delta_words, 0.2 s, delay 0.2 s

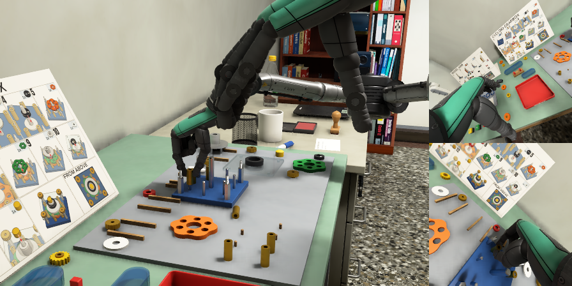R -50 342 962, -2 100 -2, -99 -1 15, 2, tips 16 34 124, 16 56 126, 6 45 63, -10 43 56, -22 42 51. L 74 101 434, 0 100 0, 98 0 -22, 96, tips 15 12 123, 21 -106 124, 4 -106 125, -13 -107 122, -28 -104 102. Base. Camera 408, 0 28 96, 100 -1 0

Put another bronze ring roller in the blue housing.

R left 1 down 11 close 2t502516495i503483494m500500500r500500500l501499500 L right 0 B500500500
